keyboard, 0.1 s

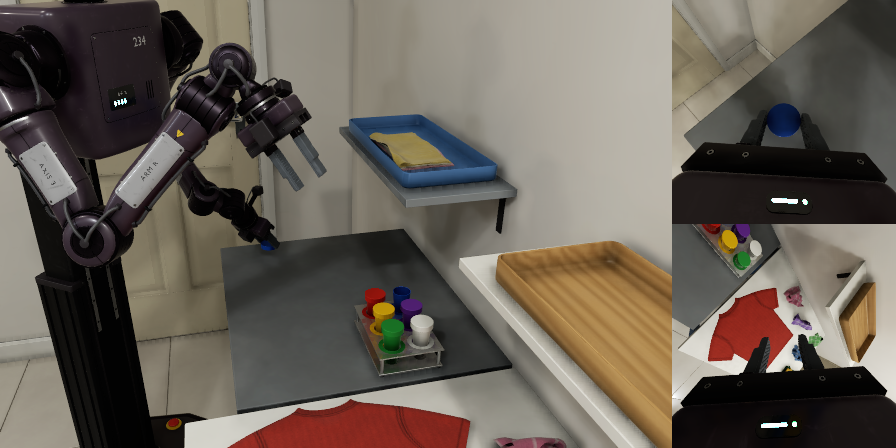R -49 315 871, 55 81 -21, 76 -59 -28, 40. L -203 736 1474, 36 79 50, 81 0 -58, 48. Base. Camera 797, 0 42 91, 100 1 0

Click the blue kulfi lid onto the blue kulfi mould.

L> d14 r2 s7 e3 x5
